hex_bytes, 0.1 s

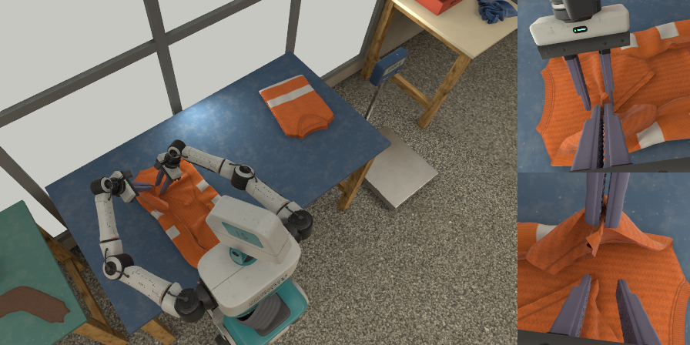R -404 1632 836, -40 88 -24, -61 -6 79, 36. L -435 1538 787, 43 81 41, 61 7 -79, 3. Base. Camera 1684, 2 87 49, 100 -3 0

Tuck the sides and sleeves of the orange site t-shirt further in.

80680B7BF800800800B8B800800800800800800FFF800800800
